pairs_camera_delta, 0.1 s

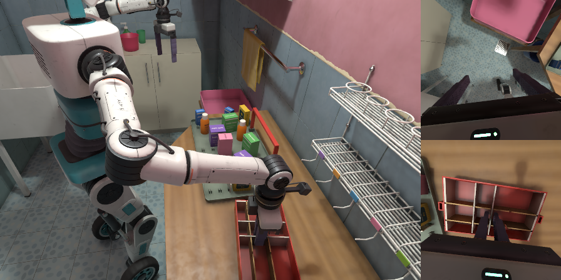R 136 274 705, -2 79 61, -2 61 -79, 15. L -229 -441 1319, -2 79 61, 65 48 -60, 128. Base. Camera 687, 2 -79 -61

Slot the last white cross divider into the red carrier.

R: position x=-1 y=-15 z=-11 rotation rx=+0.0 ry=+0.0 rz=+0.0 | L: position x=+0 y=+0 z=+0 | base forward=+0 left=+0 turn_left=+0.0
